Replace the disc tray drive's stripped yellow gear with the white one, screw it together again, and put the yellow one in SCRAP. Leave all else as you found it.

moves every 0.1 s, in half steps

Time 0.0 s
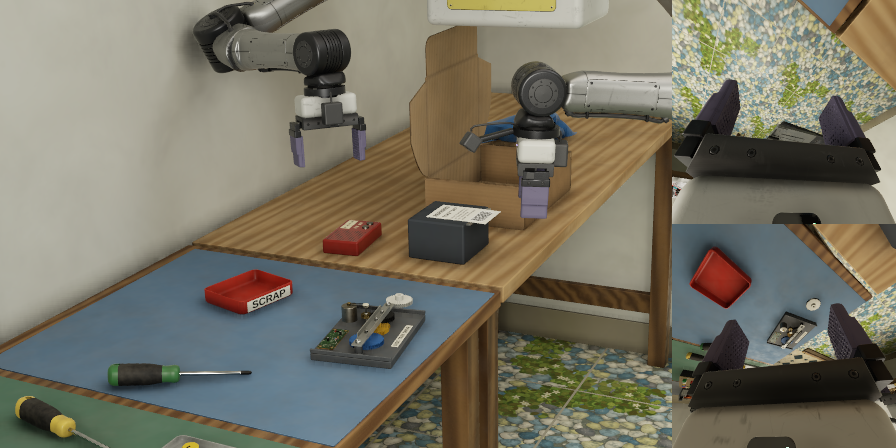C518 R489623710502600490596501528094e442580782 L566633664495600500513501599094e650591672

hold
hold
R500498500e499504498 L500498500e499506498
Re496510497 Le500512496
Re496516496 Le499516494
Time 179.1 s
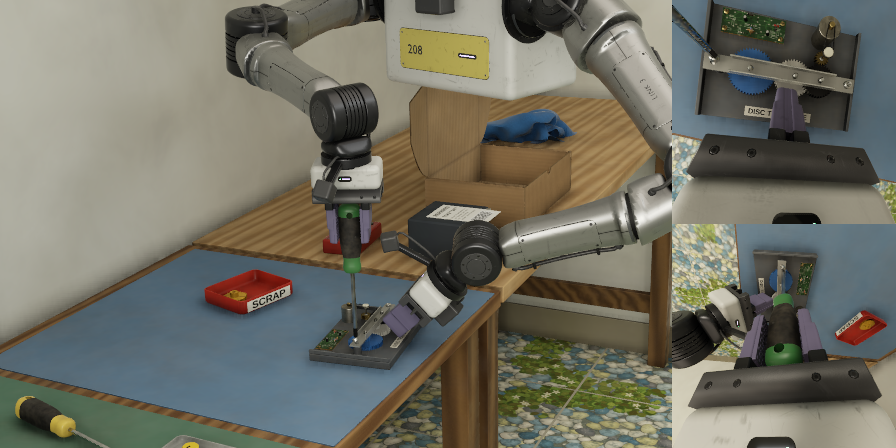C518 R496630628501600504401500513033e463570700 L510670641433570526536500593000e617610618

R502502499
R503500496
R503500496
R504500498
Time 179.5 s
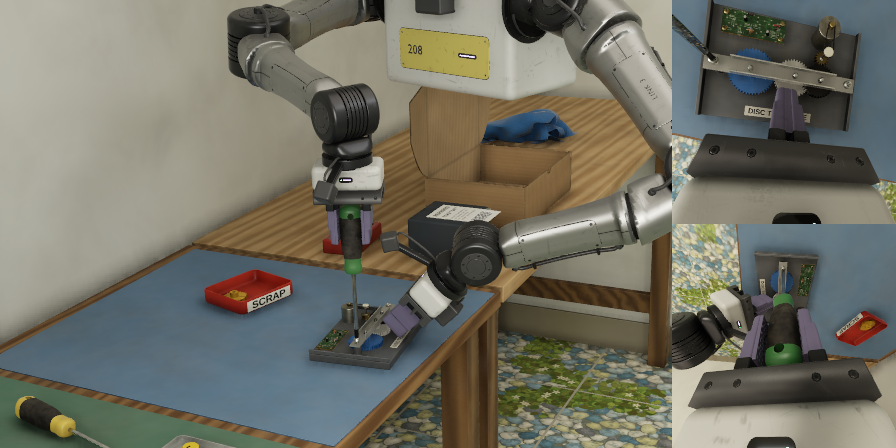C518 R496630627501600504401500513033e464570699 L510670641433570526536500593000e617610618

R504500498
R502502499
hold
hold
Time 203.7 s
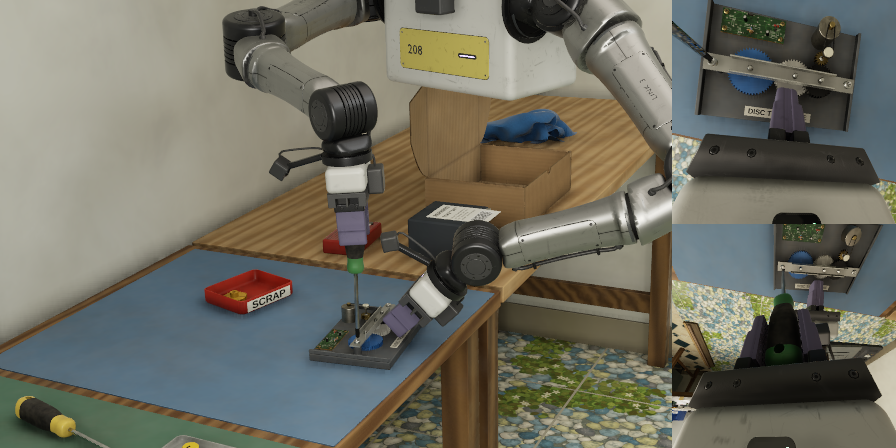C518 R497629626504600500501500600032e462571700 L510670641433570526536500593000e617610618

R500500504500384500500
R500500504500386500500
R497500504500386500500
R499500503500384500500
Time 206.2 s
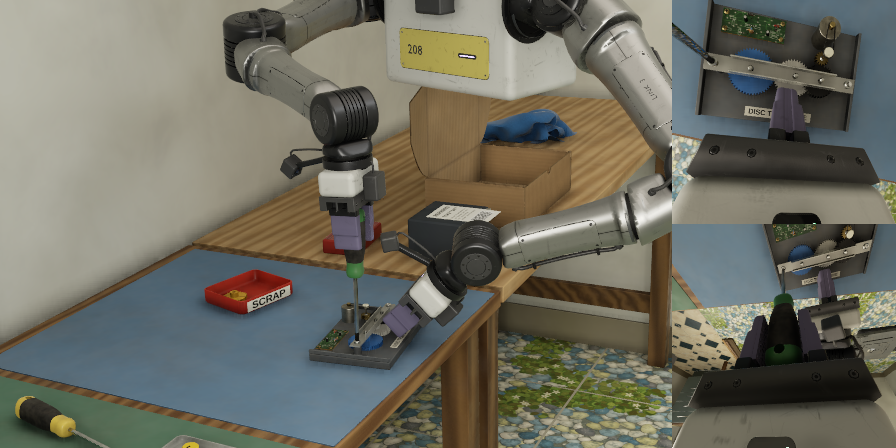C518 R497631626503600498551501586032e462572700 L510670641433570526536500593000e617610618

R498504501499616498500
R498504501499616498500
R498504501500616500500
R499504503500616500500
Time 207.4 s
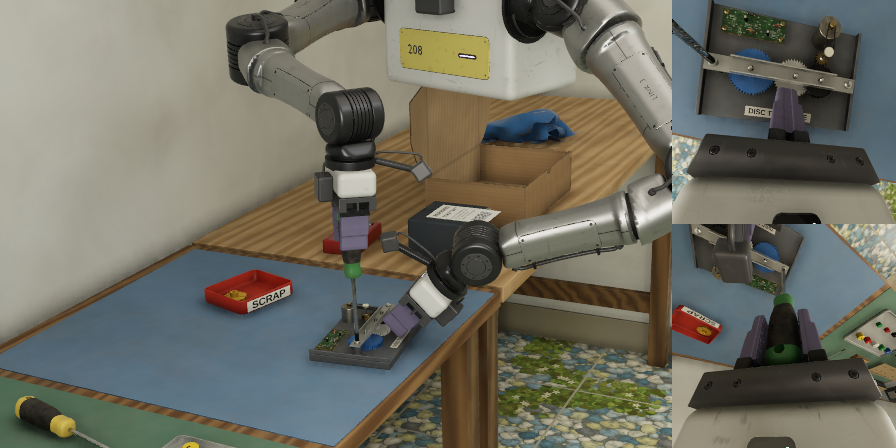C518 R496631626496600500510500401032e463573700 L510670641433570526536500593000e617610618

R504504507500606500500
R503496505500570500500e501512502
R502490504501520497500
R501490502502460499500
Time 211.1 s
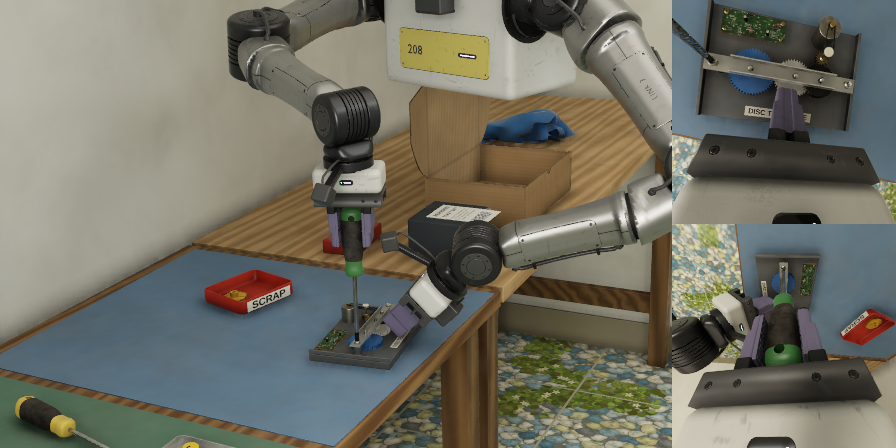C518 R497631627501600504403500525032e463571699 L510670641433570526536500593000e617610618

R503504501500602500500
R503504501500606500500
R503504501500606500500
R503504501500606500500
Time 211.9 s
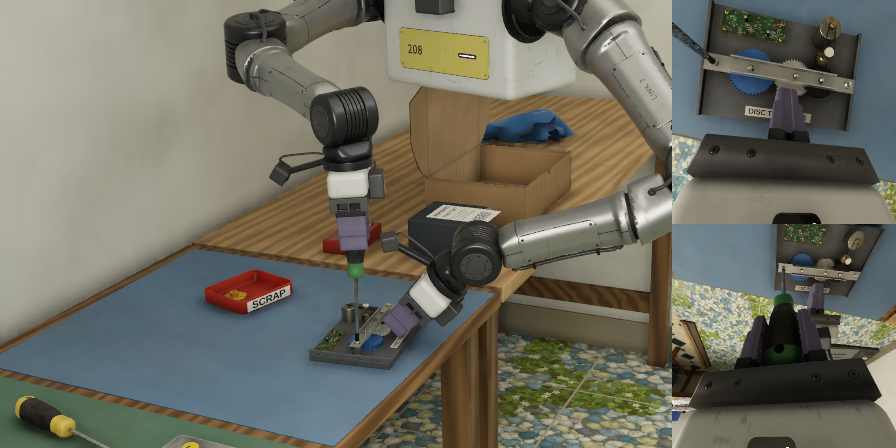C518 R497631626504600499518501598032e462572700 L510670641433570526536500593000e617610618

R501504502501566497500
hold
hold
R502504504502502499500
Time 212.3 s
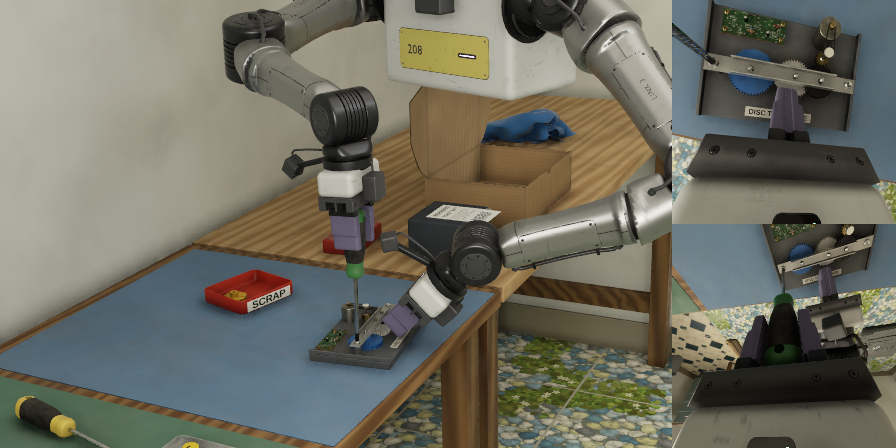C518 R497631626503600497545501589032e462572700 L510670641433570526536500593000e617610618

R502504504502506499500
R501504502502532499500
R501504502502554499500
R502504504502544499500
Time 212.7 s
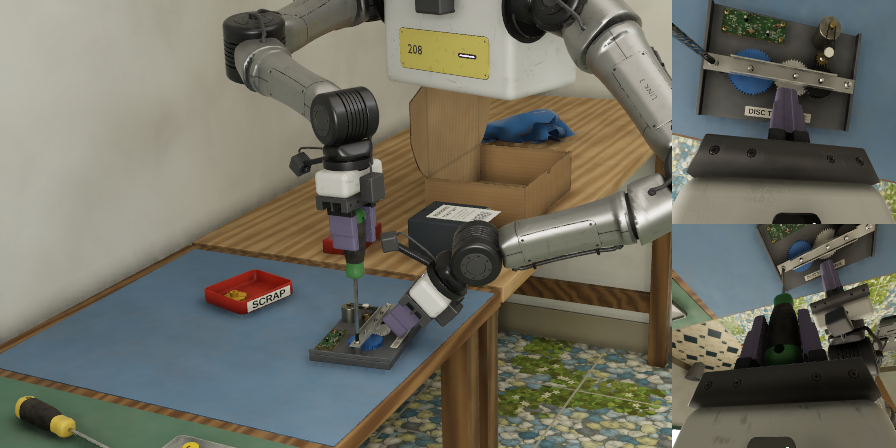C518 R497631626503600497562501579032e462572700 L510670641433570526536500593000e617610618

R502504504
hold
hold
hold
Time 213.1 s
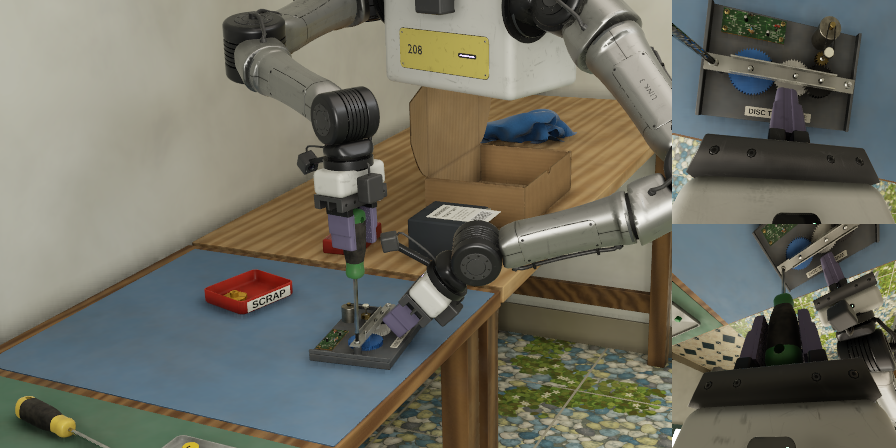C518 R497631626503600497568501574032e462572700 L510670641433570526536500593000e617610618

R502504504502530499500
R499504503499552498500
R500504504501542497500
hold
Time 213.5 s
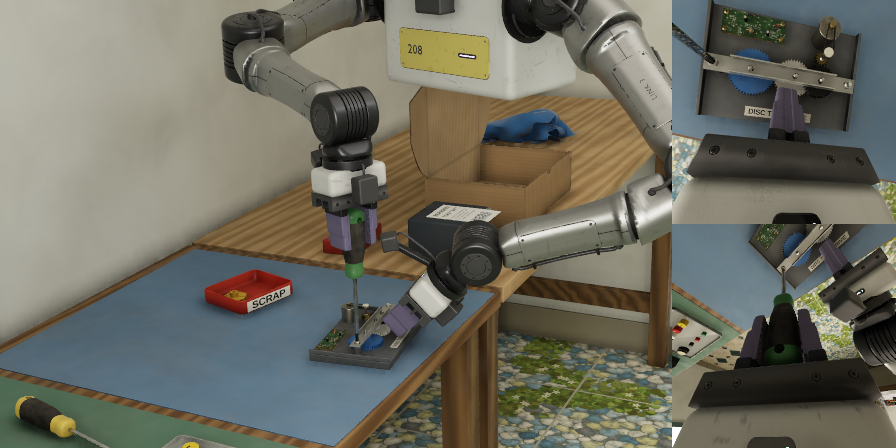C518 R497631626502600496583500555032e461572701 L510670641433570526536500593000e617610618

R504504503502506499500
hold
R504504503502502499500
R502502504502492499500
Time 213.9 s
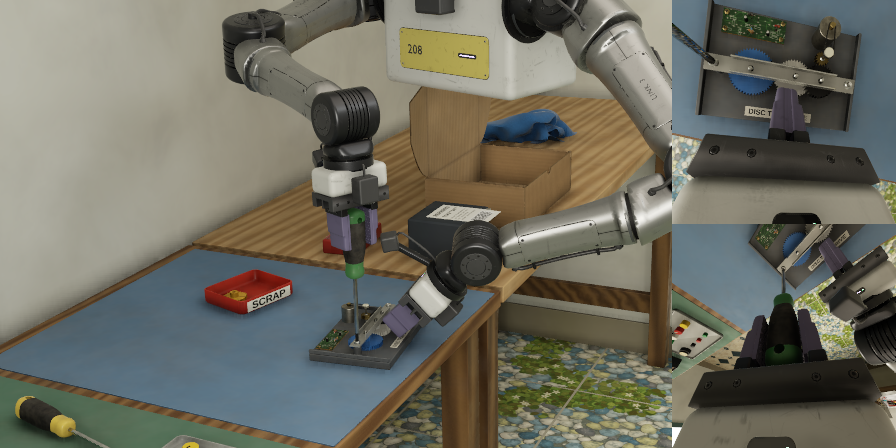C518 R497631625502600496583501555032e462572700 L510670641433570526536500593000e617610618

R502500504502482499500 L504510504
R502490504502484499500 L502498504
R502478504 L502482504500500500540
R497474504499496498500 L495458498502502504540
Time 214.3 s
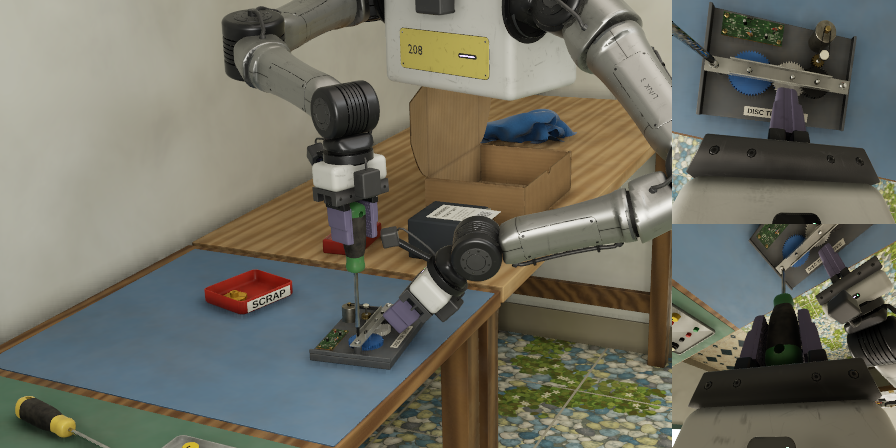C518 R497628626503600497578500562032e461571700 L510667642433570526536500593000e617610617

R489478501496496496500 L486446489504504507540
R476482505490494489500 L474450484506506512540
R465486511485492483500 L470462484510506515540
R454494516480488479500 L465470484511506517536
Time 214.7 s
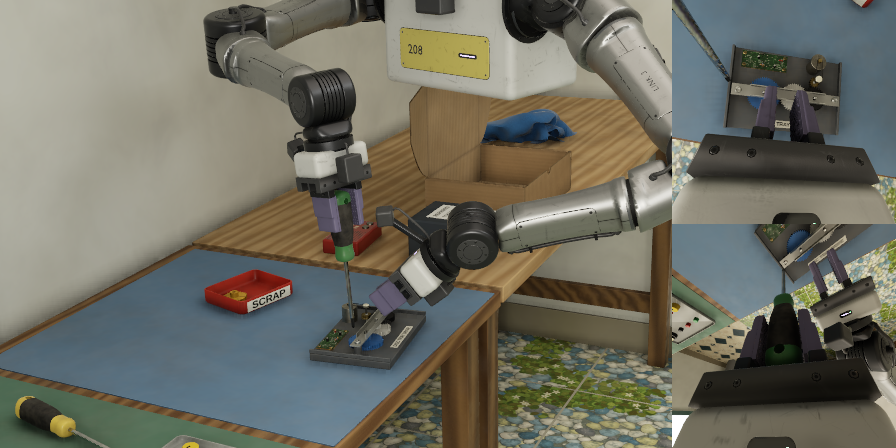C518 R492625628512599489575498567032e454570705 L505658638429562532540498592024e616606614

R450500516478486478500 L464472482509508518500
R449508515478486478500 L464472478510508520500
R448514513477486476500 L464472478510506520500
R447522511478484475500 L465472480510506520500
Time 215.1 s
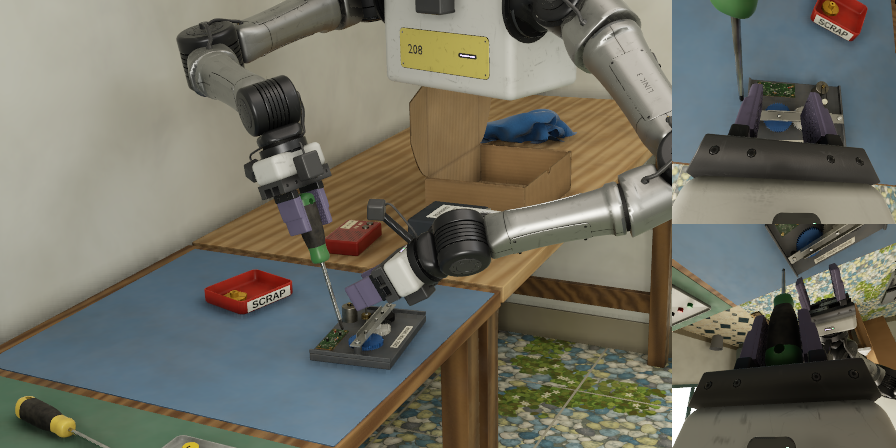C518 R481626630531592475567498574032e442577718 L498652633423549540545498589046e613607614

R447528511478484475500 L466472481510508520500
R450532507477486476500 L467472479510508520500
R455536505477488476500 L467472479510508520500
R470534499478490475500 L466470481512508519500
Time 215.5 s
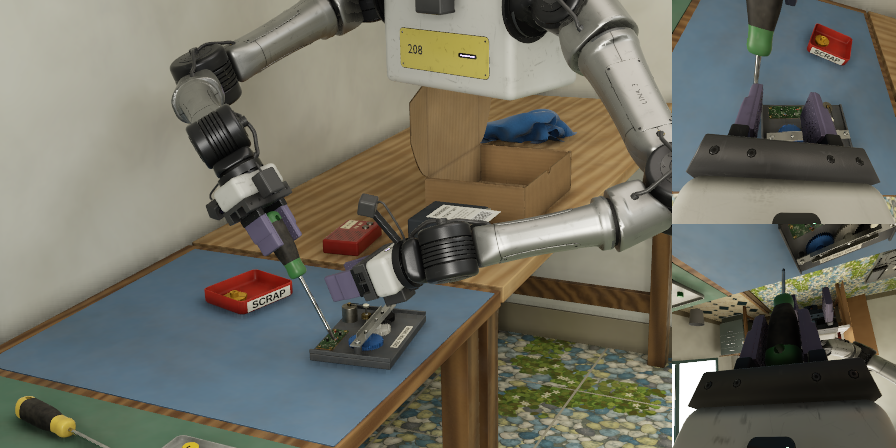C518 R471633632549580465558499581032e438589728 L490646629419535548550499586046e608613617

R487532496478492475500 L465470480512508519500
R502526490478496475500 L467472479510506520500
R512522489480500474500 L469472480509506518500
R515516490486500480500 L473476482508506516500
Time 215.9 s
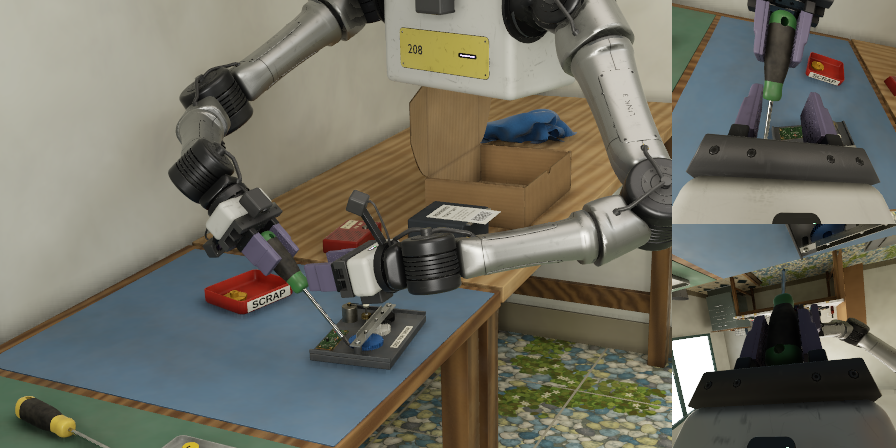C518 R472639630564563456556500583032e441601731 L484639625418520554555499583046e601620620

R510510493491500487500 L477482485506504512500
R504502496 L481494494505502509500
L485504501502502504500
R502500499 L485516510
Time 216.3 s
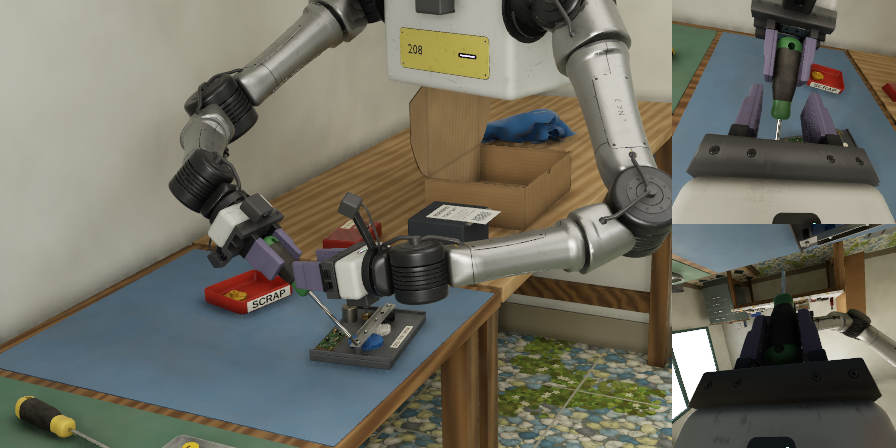C518 R473639629566560455556500583032e443604732 L480639624419514556557500582046e596623621

L483524511500500500500
L483522511
L488518508
hold
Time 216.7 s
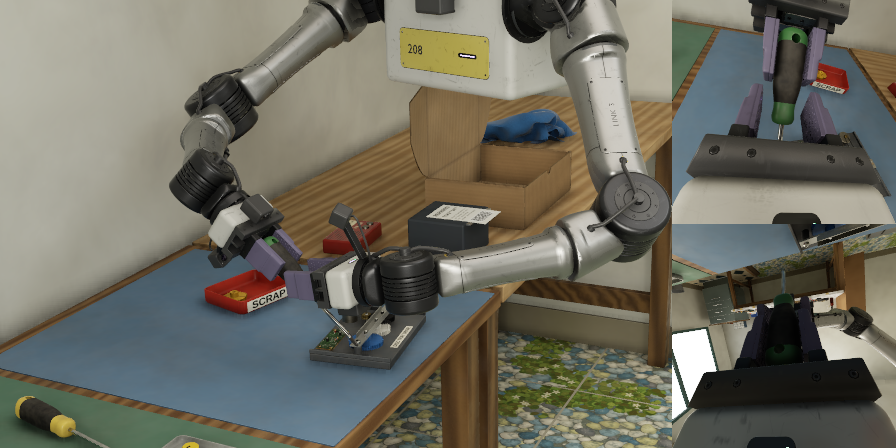C518 R473640629566560455556500583032e443604731 L477643626419514556557500582046e592625623

hold
hold
L500500500500500500460
L500500500500500500460
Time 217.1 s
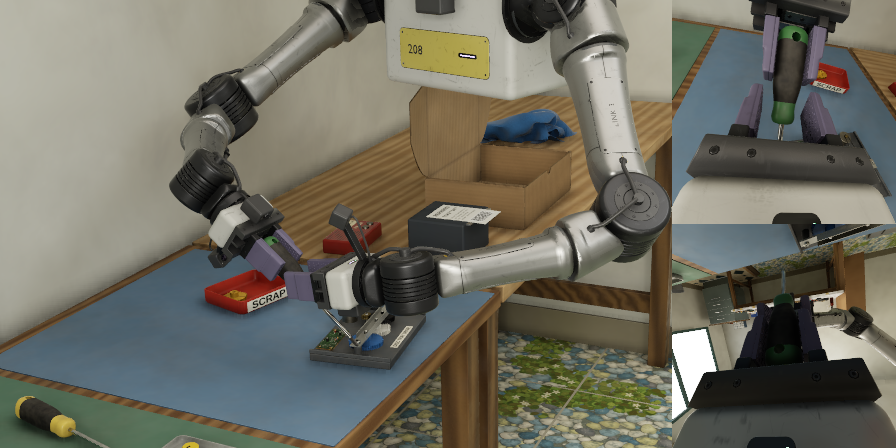C518 R473640629566560455556500583032e443604731 L477643626419514556557500582046e592625623

L500500500500500500460
L499500498500500500460
L500500500500500500465
R501500502499500498500 L499500498
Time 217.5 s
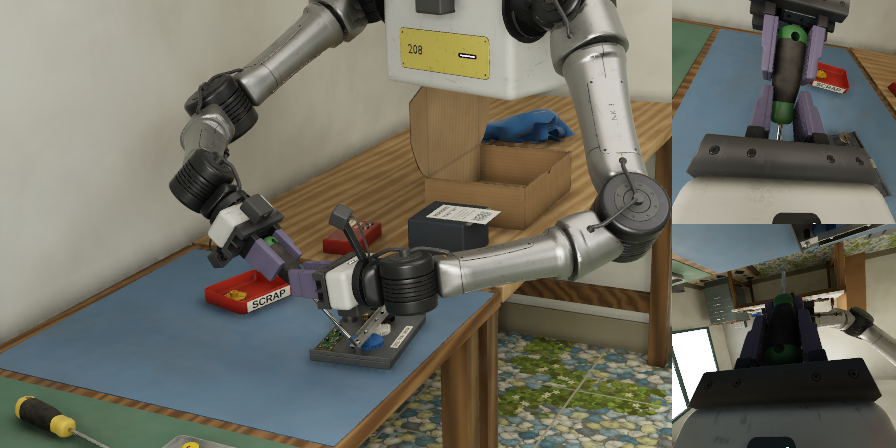C518 R473640629566560454557500582032e443604732 L477643626419514556557500582026e592625623

hold
hold
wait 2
R500500500500498500518
hold
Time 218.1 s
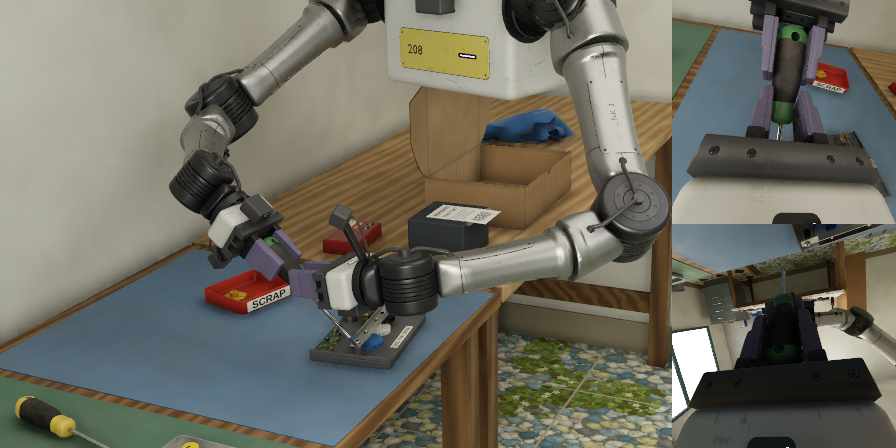C518 R472640629566560454557501582032e443604732 L477643626418514556557500582026e592625623

hold
R501498502
R501498502500500500500
R500500500
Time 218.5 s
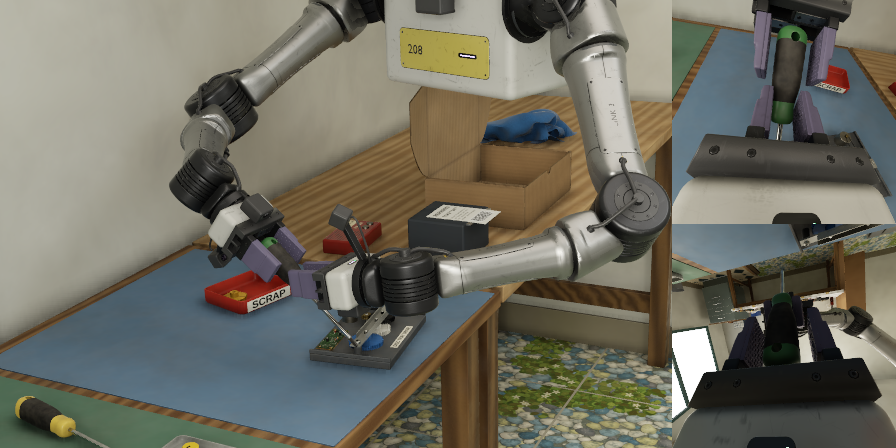C518 R473640629566560454557501582050e443604732 L477643626418514556557500582026e592625623

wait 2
R496496502
R490490507
R481478516 L493502499499498498500
R471466526 L483504497499494494500
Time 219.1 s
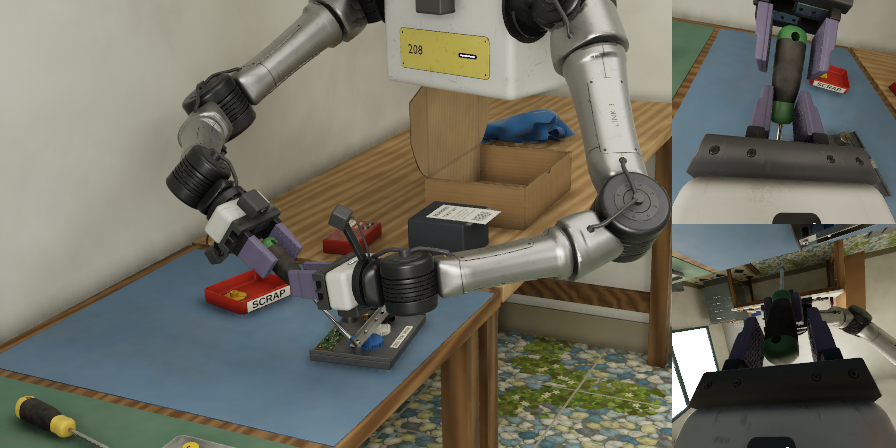C518 R471637631566560454557500582050e441603733 L477643626418515556556500583026e592625623

R467454537 L466510495496488488500
R472446546 L449516492495482482500
R480442553 L435522486493476477500
R486440556 L427526481493470472500e446462469
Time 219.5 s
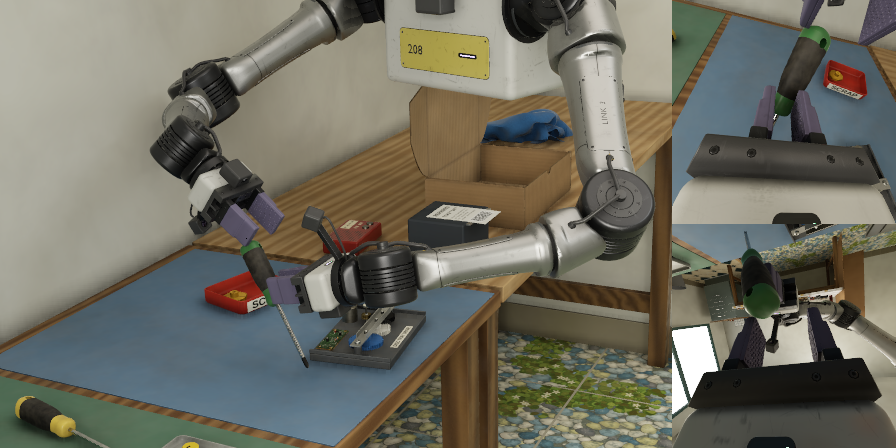C518 R465627640566560454557501582050e433599742 L467646624415525547548497588014e585623621

R489450548 L425524484493470472500e437452465
R492470529 L443518489494476479500
L474508493
hold
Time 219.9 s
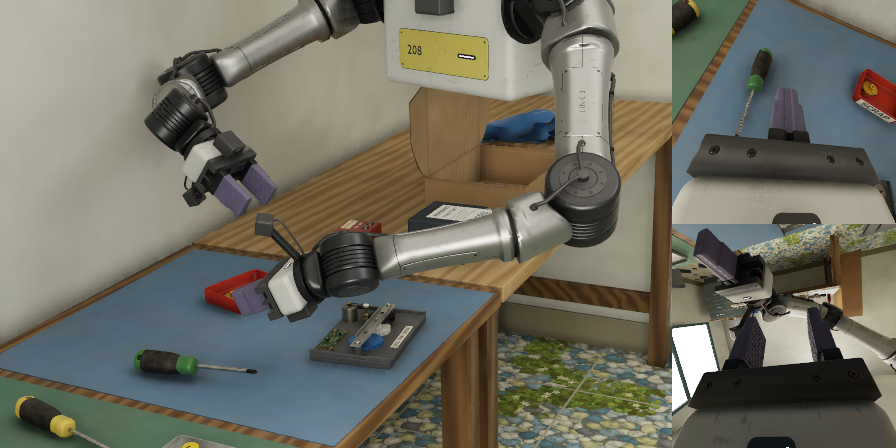C518 R463620646566560454557501582050e429596749 L455649622414539532533495594000e575615615

L504502500
hold
hold
hold
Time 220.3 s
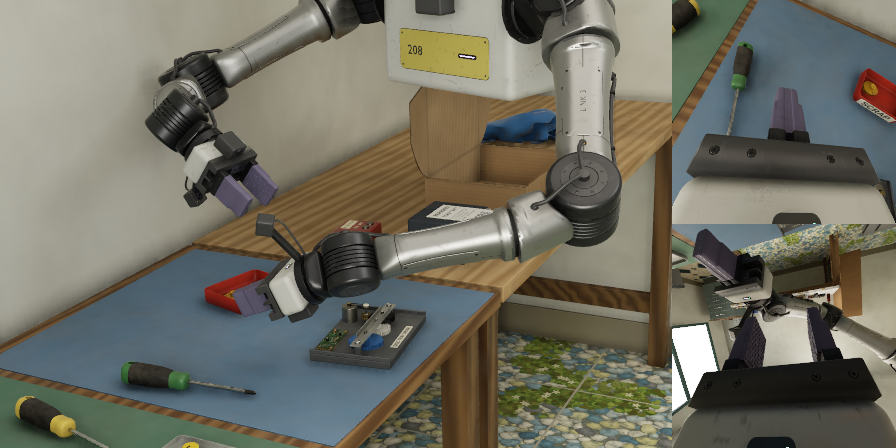C518 R463620646566560454557501582050e429596749 L456650622414539532533495594000e575615615

hold
hold
hold
hold
L488504495498500496540
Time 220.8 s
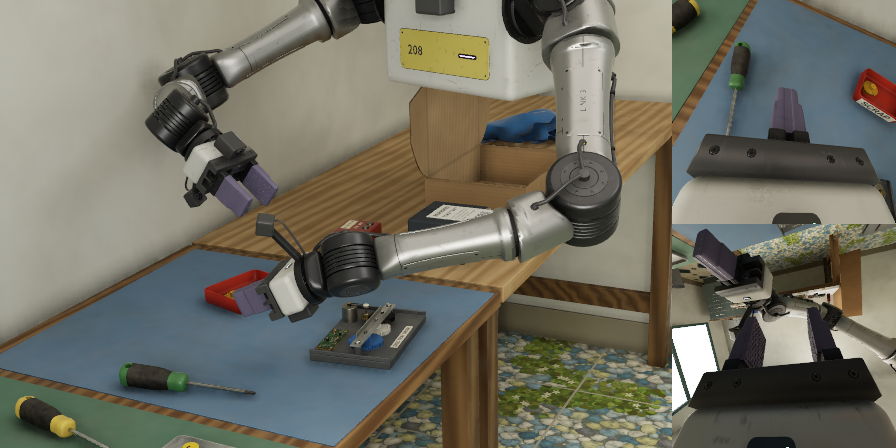C518 R463620646566560454557501582050e429596749 L456650622414539532533495594000e575615615

L474510489495500491540
L451516482491498482540
L434522475488498477540
L424524469486498473540
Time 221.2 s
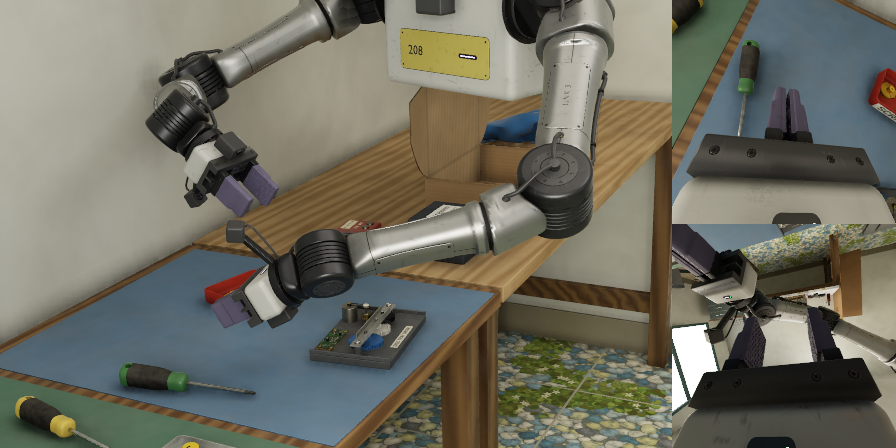C518 R463620646566560454557501582050e429596749 L447653618419550529532497595007e563611615

L423526467486498471540
L428526469486498471534
L438528475488496477500
L459524485492498484500
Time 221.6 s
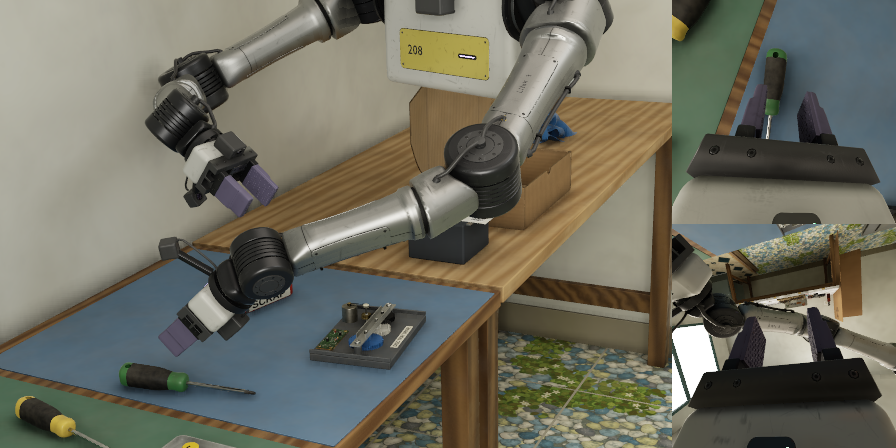C518 R463620646566560454557501582050e429596749 L432659612430567523530499595043e540605622

L480518492495498491500
L495510494
hold
hold
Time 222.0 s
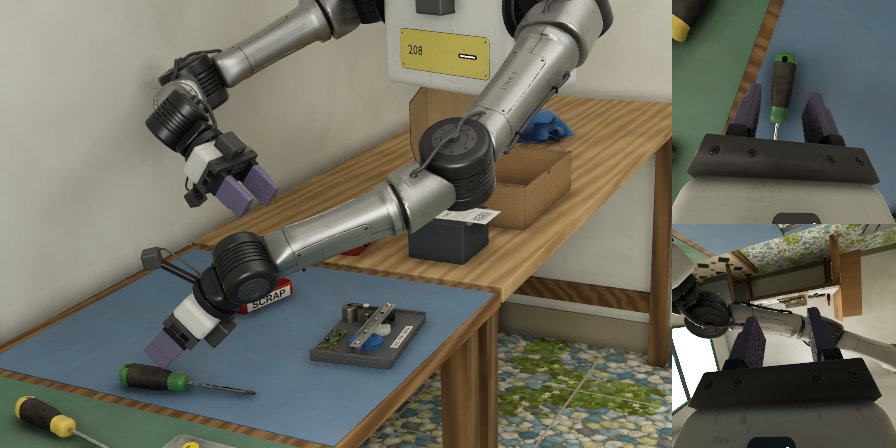C518 R463620646566560454557501582050e429596749 L429661611432571521529500596050e534604626

hold
L503512501499500498494
L504526500
L504540500500498500500
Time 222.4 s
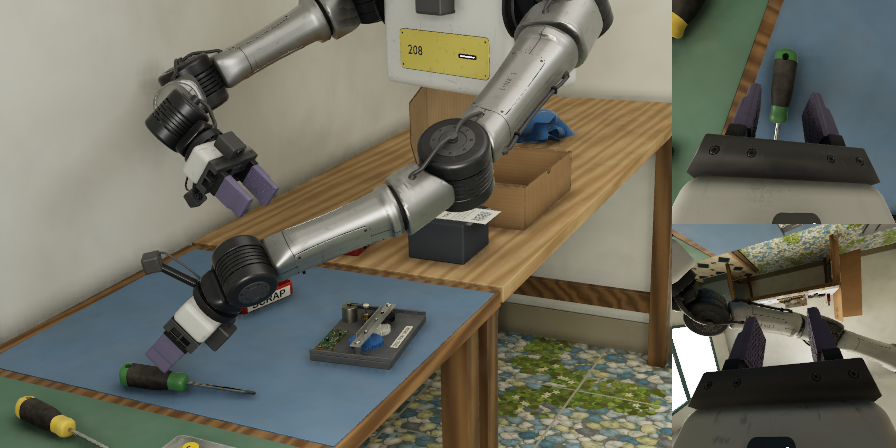C518 R463620646566560454557501582050e429596749 L429664611433571521529500596050e533604627

L504546500
L503540501
L502528499
L499514498
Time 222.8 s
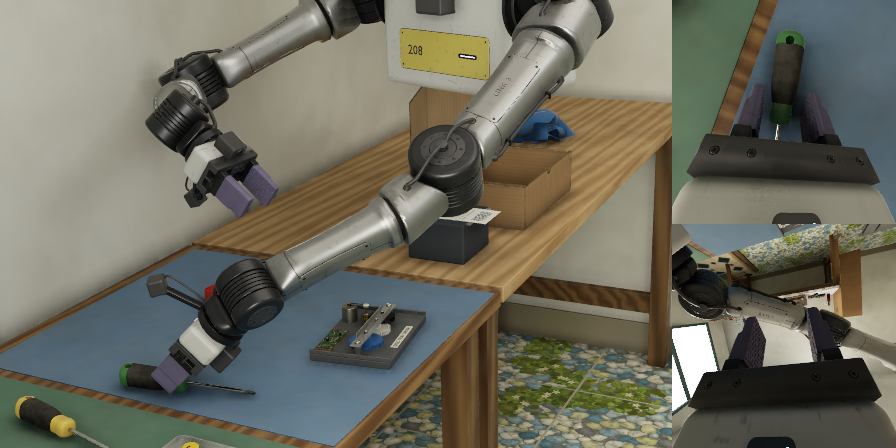C518 R463620646566560454557500582050e429596749 L430671611432571520528500596044e530608632

hold
hold
L500500500500500500460
L500500500500500500460
L500500500500500500460
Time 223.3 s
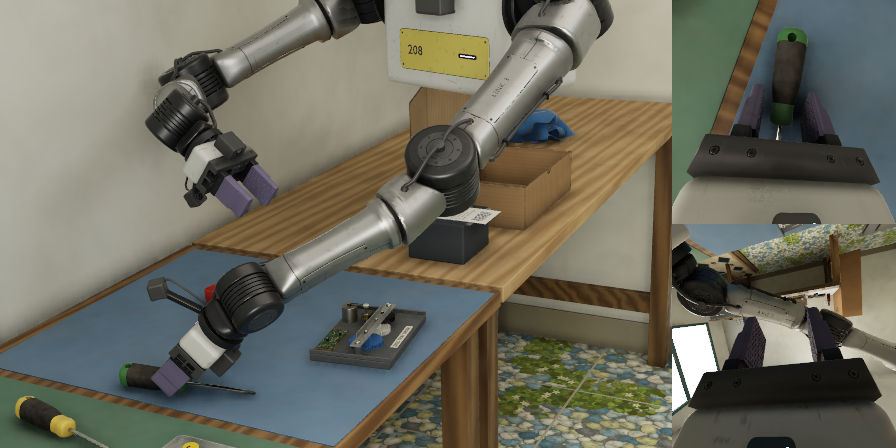C518 R463620646566560454557501582050e429596749 L430672611432571520528500596044e529608633

hold
hold
L500500500500500500465
hold
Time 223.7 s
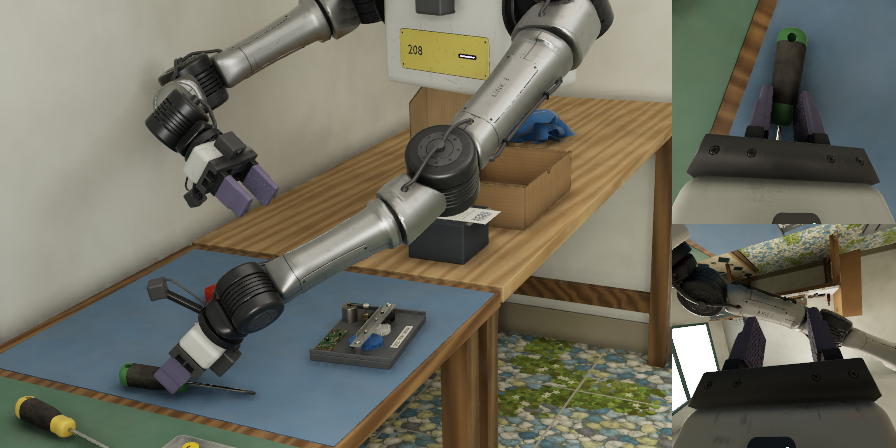C518 R463620646566560454557501582050e429596749 L430672611432571520528500596027e529608633

hold
L500498500
L500488500
L500478500500498500500
L496472502500492500500
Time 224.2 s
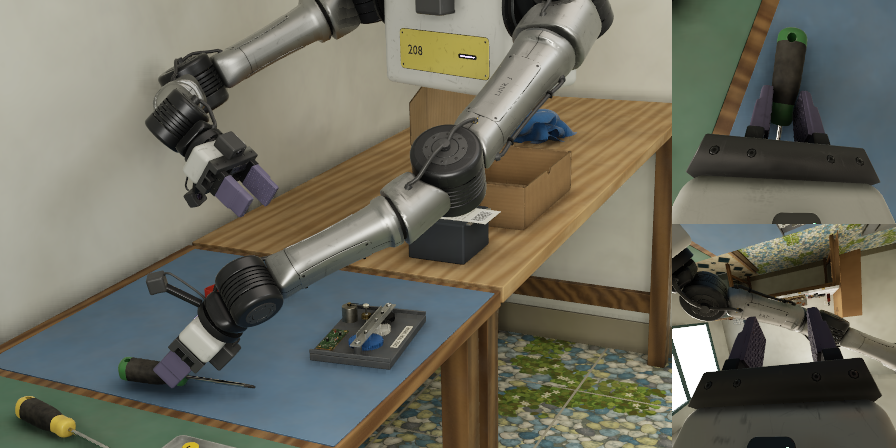C518 R463620646566560454557501582050e429596749 L430669611432571519527500596027e531607631

L494476505500486500500
L491484513500480500500
L490494516500474500500
L489500519500470500500
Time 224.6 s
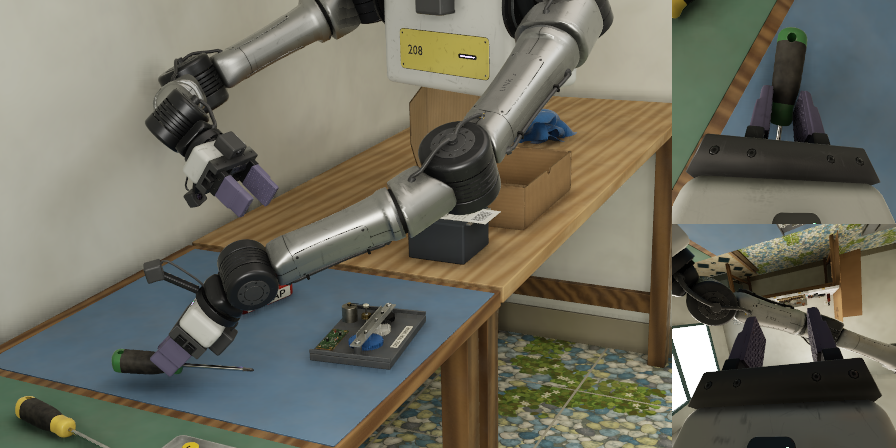C518 R463620646566560454557501582050e429596749 L428667613430571508511500599027e535605626

L490502516500470500500
L491500513500476500500
L493500513500482500500
L496500506501490502500
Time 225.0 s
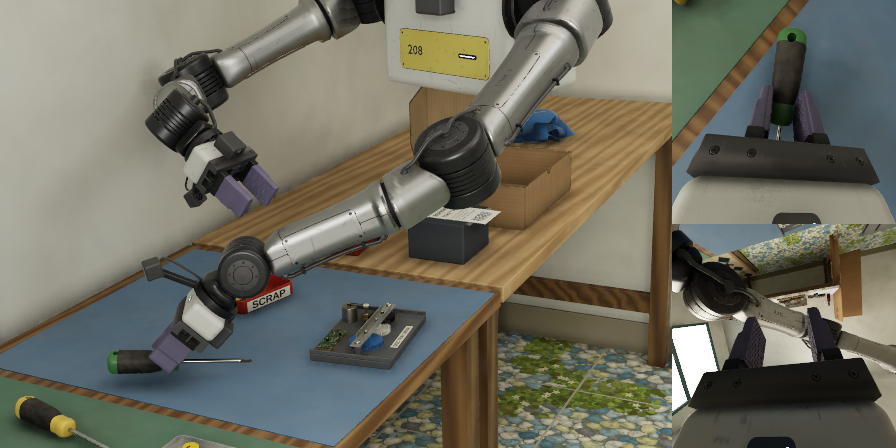C518 R463620646566560454557501582050e429596749 L426667616430571496496501600027e534603625

hold
L501500497
hold
hold
hold
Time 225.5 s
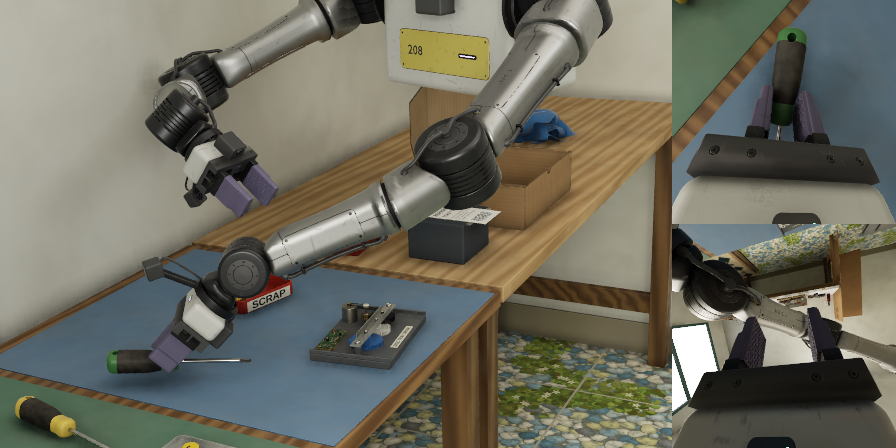C518 R463620646566560454557501582050e429596749 L426667616429570496495500600027e534603626

L498502501501498502500
L498508501500498504500
L500516500
L500522500
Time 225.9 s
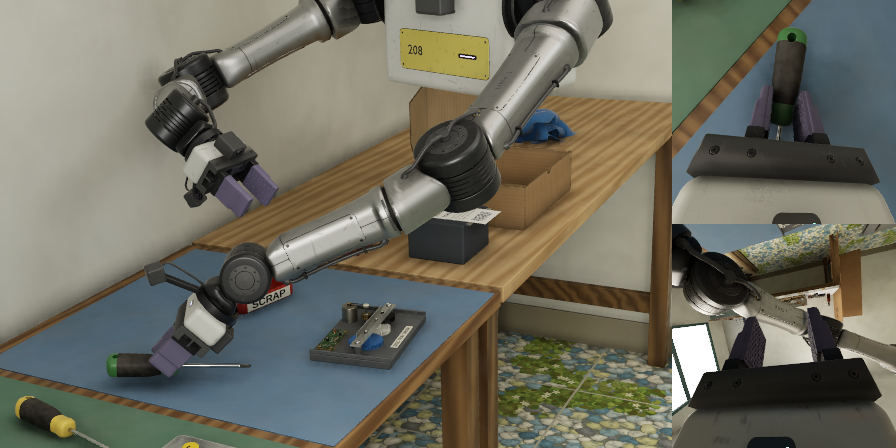C518 R463620646566560454557500582050e429596749 L426669616428569496494500600027e534604626

L500520500
L500514500
L500506500
L500502500
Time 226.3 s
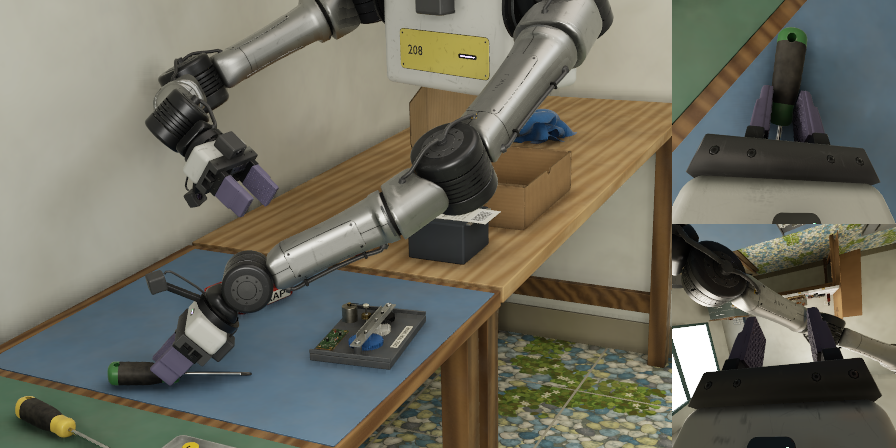C518 R463620646566560454557501582050e429596749 L426672616428569496494500600027e533606628

hold
hold
L500500500500500500519
hold
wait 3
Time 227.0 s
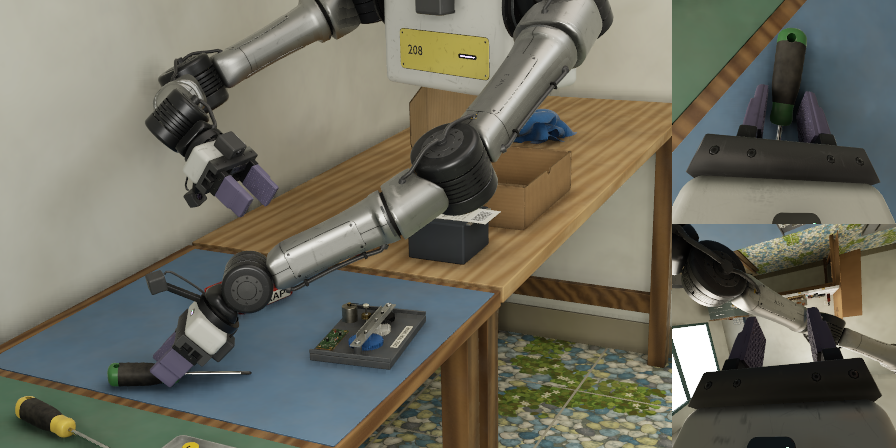C518 R463620646566560454557501582050e429596749 L426672616428569496494500600041e533606628

hold
hold
hold
L500492500
L500480500
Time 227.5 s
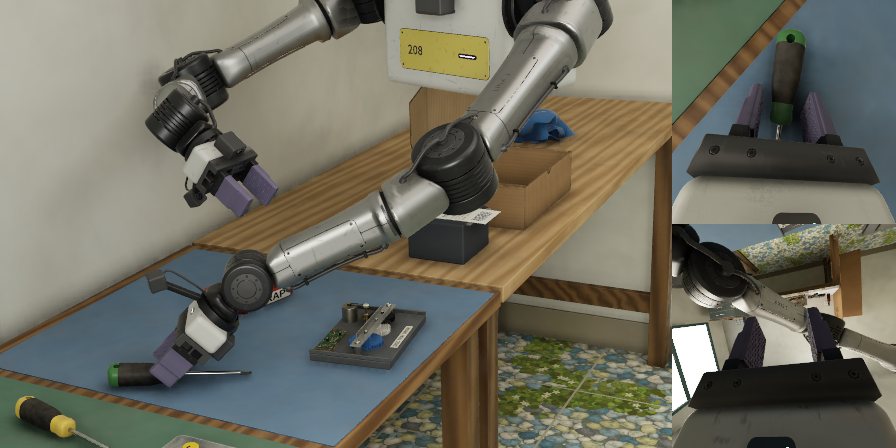C518 R463620646566560454557500582050e429596749 L426671616428569496494500600046e533606628

L504462498
L511446499
L522436500
L537432502e550468448
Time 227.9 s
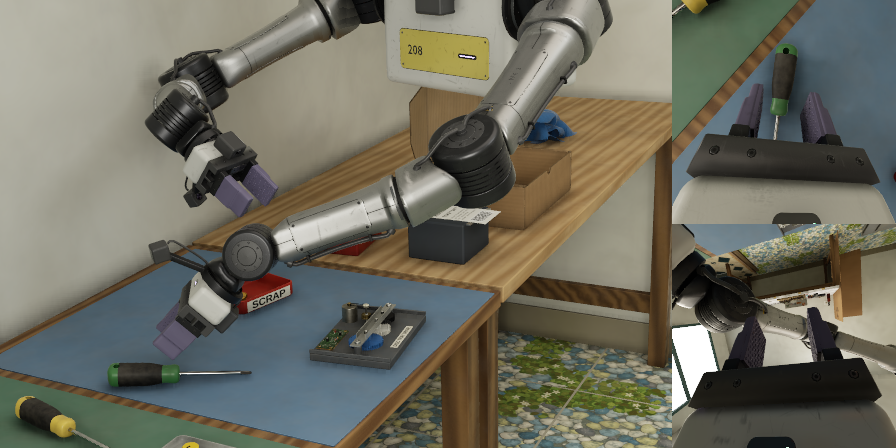C518 R463620646566560454557501582050e429596749 L429659616428569495494500600046e539601621

L547434501e559470448
L550440502e560474454
L544452502e550482466
L531466504e537484477
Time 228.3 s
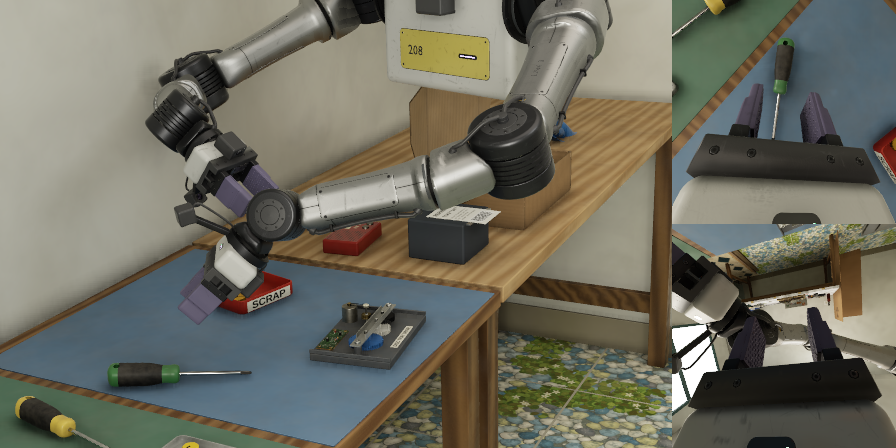C518 R463620646566559454557501582050e429596749 L439647617428569495494500600046e550596612

L519480502
L507492501
hold
hold
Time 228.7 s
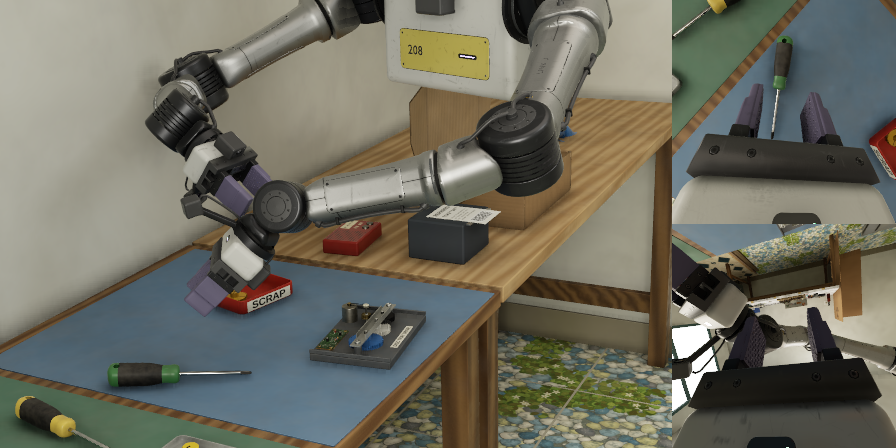C518 R463620646566560454557501582050e429596749 L441646617428569496494500600046e553595610

hold
hold
hold
hold
